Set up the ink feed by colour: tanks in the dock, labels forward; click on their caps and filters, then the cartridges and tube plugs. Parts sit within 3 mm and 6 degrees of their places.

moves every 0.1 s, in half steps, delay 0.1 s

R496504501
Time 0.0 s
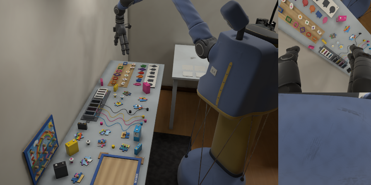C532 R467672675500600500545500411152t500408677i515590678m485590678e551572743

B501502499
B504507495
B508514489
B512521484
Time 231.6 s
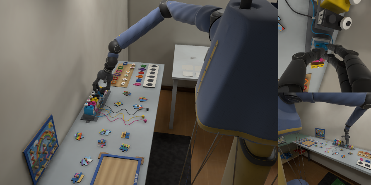C532 R430738638463592513408461509000t500492673i515512677m485498674e542604674

R503500508t500523486i500477489m500484491
R503502514499504498500t500524486m500483491
R504500518t500525485m500482490
R503500520i500479489
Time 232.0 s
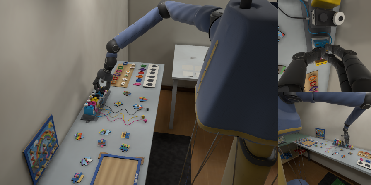C532 R431737639464592516409462516000t500492674i515509676m485499674e542604674

R500500519502500499500
R498500513
R499504509
hold
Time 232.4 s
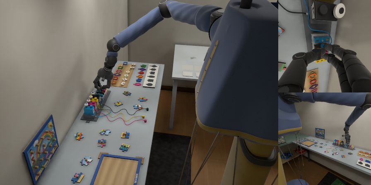C532 R431736642464592517409462516000t500492674i515509676m485499674e543604674

hold
hold
R499490503
R501478497e508480506
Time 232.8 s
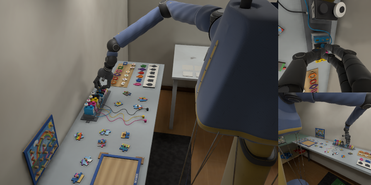C532 R431736642465592517409462516000t500492674i515509676m485499674e544603675

R522470478499500498500e516476509
R546474455499498496500e520478510
R563482436498498494500
R574494424499498492500
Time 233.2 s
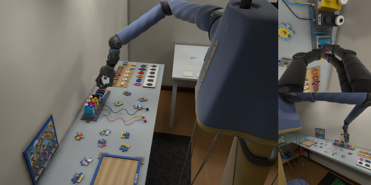C532 R440729633466593516408464515000t500492674i515509676m485499674e547600676

R577500423499496490500
R577502421499496490500e499494503
R579502420498496488500e488494496
R579502420498496488500e483496493
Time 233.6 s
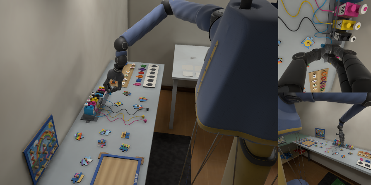C532 R455729618470594515406468513000t500492674i515509676m485499674e547600677

R579504422498496488500e480500492
R579504420498496488500e470500487
R579504420500494487500e458500481
R577502421500494487500
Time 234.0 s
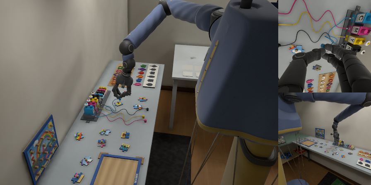C532 R474728599478597514403477509000t500492674i515509676m485499674e541600674

R577502421499496485500
R579506420499496485500
R577514421500496487500e428512461
R575524424498496488500
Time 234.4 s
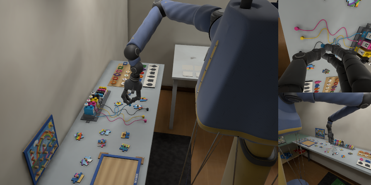C532 R491729582485598513401485506000t500492674i515509676m485499674e530603668

R571542429499496490500
R563562436501496489500
R544580455501496489500e443560450
R525586475e467556465
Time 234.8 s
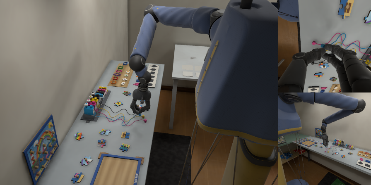C532 R504740569492599513400492503000t500492674i515509676m485499674e517613658

R511568490
R506544498497500499500
R501522502
hold
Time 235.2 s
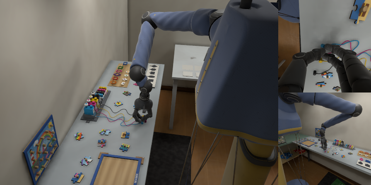C532 R506750567493599513400493503000t500492674i515509676m485499674e517620656

hold
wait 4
R499502503
hold
hold
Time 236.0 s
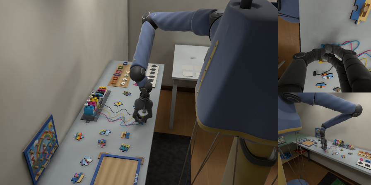C532 R506750567493599512400493503000t500492674i515509676m485499674e517620656

hold
R499506503
R499510503
R499514503
R499516503
R499504503
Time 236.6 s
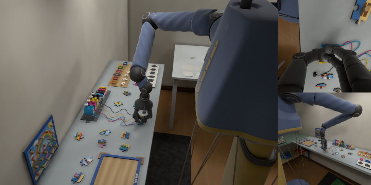C532 R506751567493599512400493503000t500492674i515509676m485499674e517620656

hold
R497504503
hold
hold
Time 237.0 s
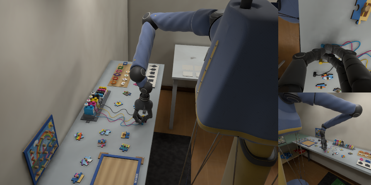C532 R506751567493599512400493503000t500492674i515509676m485499674e518620656

hold
R499502503
R499500503t500518489i500485492m500489493
R499498503t500502498i500499498m500506500
R499498503t500487502i500511501m500521503
R499498503t500484503i500514502m500522504
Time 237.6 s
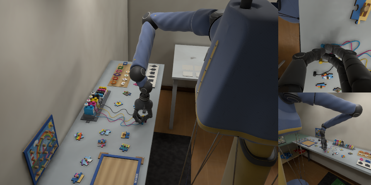C532 R506750567493599512400493503000t500490673i515510676m485504674e518620657

R499498503i500514503
Ri500507502
hold
hold
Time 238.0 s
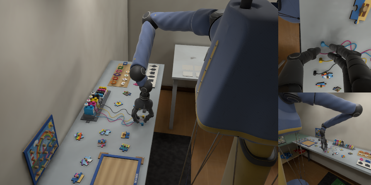C532 R506749567493599512400493503024t500476676i515523678m485521678e518619657

R498486501m500501500
R498470501i500499499
R497462503
R497464503
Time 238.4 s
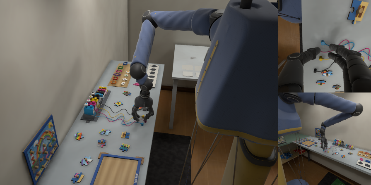C532 R506744567493599512400493503024t500476676i515522678m485522678e518616657

R499478503
hold
hold
hold
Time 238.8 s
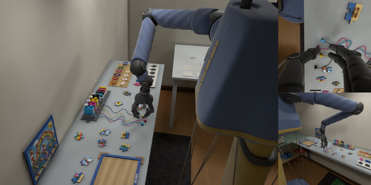C532 R506741567493599512400493503024t500476676i515522678m485522678e518615658

R501502497502494499500t500502499i500499500m500498499
R504502494503488501500t500512496i500491498m500490497
R504514494505482503500t500503499i500498499m500498499e470508474
R505530496505478503500t500513496i500490497m500490497e475518475
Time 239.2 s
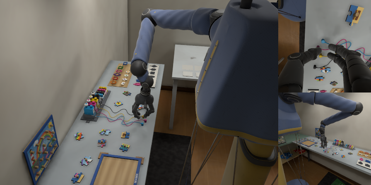C532 R507741566492599513400492497013t500482674i515518677m485518677e516615657

R501534497504484501500t500496502i500503501m500503501
R501528502t500505499i500495499m500496499
R499516503500498500500t500493503i500505502m500505502
hold
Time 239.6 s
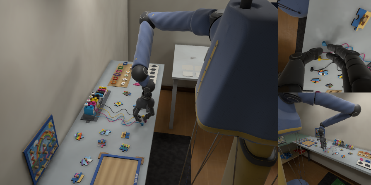C532 R508746566490598515401492488008t500485674i515515676m485516676e514619654

R499504503i500504502m500504502
hold
R497504503500502500500
R499510503500506500500
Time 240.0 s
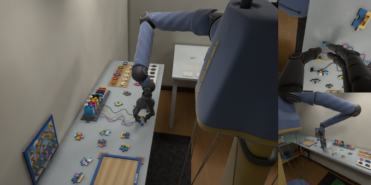C532 R508747566490598515401492488017t500480676i515520678m485519678e514619654

R499518503500508500500
R499524503500506500500
R499526503
R499524503
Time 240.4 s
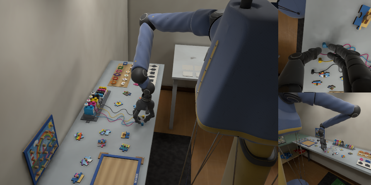C532 R508750566491598516401492492018t500480676i515520678m485519678e514622653

R499518503
R499512503
hold
hold
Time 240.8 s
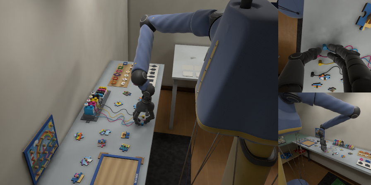C532 R508753566490598516401492492018t500480676i515520678m485519678e514623653

hold
Rt500504500i500495500m500495500
hold
Rt500504500i500495500m500495500
Rt500504500i500494500m500495500
Rt500499500i500499500m500495500
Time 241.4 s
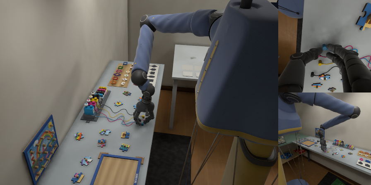C532 R508753566490598516401492492009t500483676i515515678m485515678e514623653

Rt500499500m500495500
Rm500495500
Rt500507498i500493498m500496498
Rt500520492i500484494m500488494
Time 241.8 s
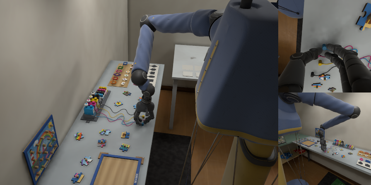C532 R508753566490598516401492492007t500482677i515515679m485509678e514623653

Rt500530484i500475488m500480489
R499496503t500530483i500472486m500480489
R499482503t500529483i500470485m500485492
R497458503498500501500t500528484e489468499
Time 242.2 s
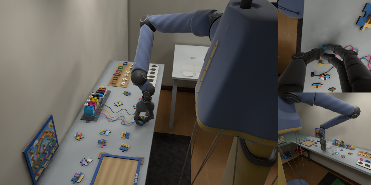C532 R508752566490598516401492492000t500489674i515516679m485499673e514623653

R492432507498502501500e490448508
R484410516499504503500t500527484e496434512
R474402528499506503500e507422521
R460410543499506503500e527420535
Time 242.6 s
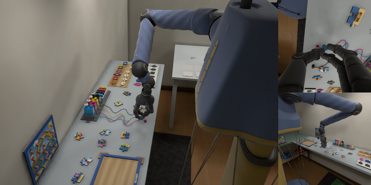C532 R506736568489598515401490494000t500490674i515516679m485498673e516609658

R444426559499506503500e546430541
R431448572499506503500e560448545
R423472579497508503500e565462541
R418490583497508503500t500523488i500473488m500491495
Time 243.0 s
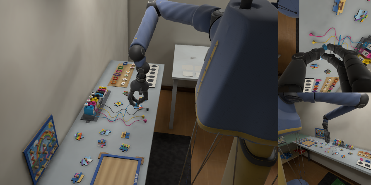C532 R496722578487598514401488498000t500490674i515516679m485498673e526599666

R416500583497508505500t500518491i500477490m500495497
R414504584497508505500t500513495i500482493m500499500
R417506585497508505500t500516492i500479491m500496498e541490522
R419506585498506507500t500519490i500477490m500493497e532486512
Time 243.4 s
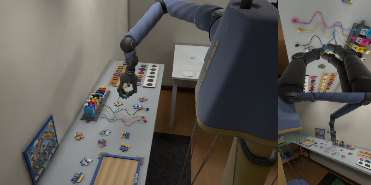C532 R476720597486598512401485505000t500489675i515516679m485500674e540596674

R417506585498506507500t500523488i500474488m500490495
R418506583498508507500t500526486i500471487m500488494
R417506585498508507500t500528483i500469485m500486492
R418506583498508507500
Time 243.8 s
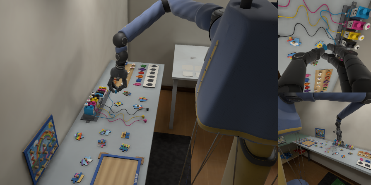C532 R459721614482598511402481510000t500490675i515516679m485499673e544595675

R419510585500506506500e500494500
R418516583499506504500
R418526581499506504500
R429546571499506504500
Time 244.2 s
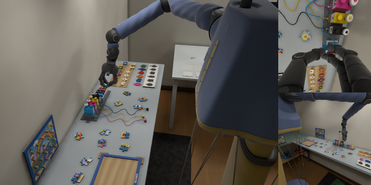C532 R442722632480597511403479515000t500490674i515516679m485498673e541596674

R443564555500504506500
R464566538e487524492
R484554520501502504500e492516494
R493534504e497506499
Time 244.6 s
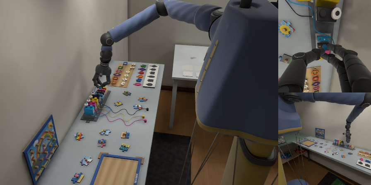C532 R432734642478597511404477517000t500490674i515516679m485498673e537601672

R498518501
Rt500523487i500472487m500490494
Rt500518491i500476490m500494497
Rt500513494i500480492m500498499
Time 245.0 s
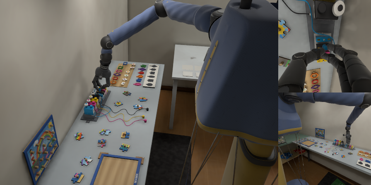C532 R431736642477597512405475518000t500490674i515516679m485499673e536602671

Rt500511495i500482493m500499500
hold
hold
R499506503
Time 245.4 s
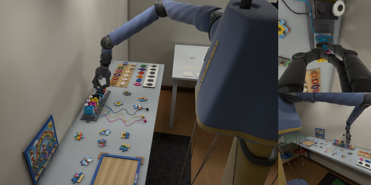C532 R431736642477597512405475518000t500489675i515516680m485500674e536602671

hold
hold
hold
R495506491495500504500
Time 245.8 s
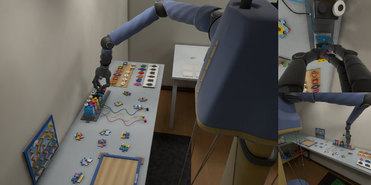C532 R431737642477597512405475518000t500489675i515516680m485500674e536602671

R493510479492500507500
R495512480t500513493i500480492m500497498
R496514489t500512495i500482493m500498499
R496514495498500501500
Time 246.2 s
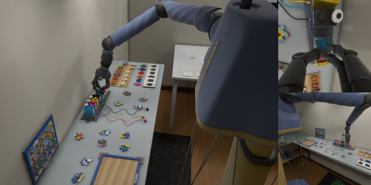C532 R430738639474596509406473519000t500489675i515516680m485500674e537604672

R498516501
R499514503
R499514503500494500500
R497516503500468500500t500515493i500479492m500495498
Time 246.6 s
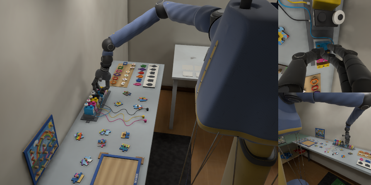C532 R430739638474596508405473518000t500489675i515516680m485500674e538605672

R496516506500442500500t500518490i500476490m500493496e516486509
R494516508500426500500t500521488i500474488m500490495
R494518506499428498500t500524487i500471487m500488494
R497516505499452498500t500526485i500468485m500486493
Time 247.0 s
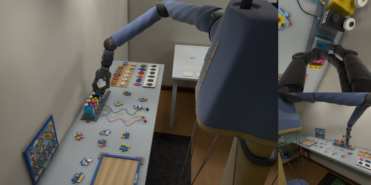C532 R429740638473596495408472474000t500491674i515517680m485499673e539603673

Rt500527484i500467484m500485492
hold
hold
R504516501500530500500
